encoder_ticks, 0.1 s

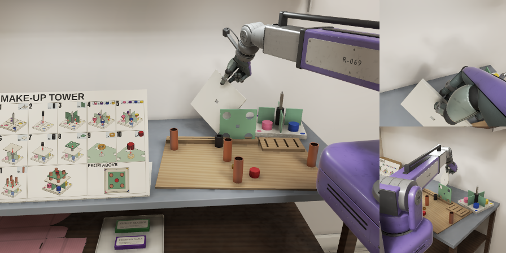R joints -17 90 128 -6 -54 73, 761 233 216, 17 57 -81, 75 -60 -26, 0, tips 16 41 122, 23 57 122, 5 54 123, -8 28 64, -17 31 57. Torso joints 695. Base. Camera -376 524 538, 91 -13 -39, -14 -99 -1
1855,3077,128,1978,1433,2876,0,16,41,122,23,57,122,5,54,123,-8,28,64,-17,31,57,695,0,0,2048

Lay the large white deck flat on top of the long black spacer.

1946,3068,115,2140,1437,2890,0,19,71,106,21,45,117,5,36,112,-8,29,63,-16,31,58,695,0,0,2048
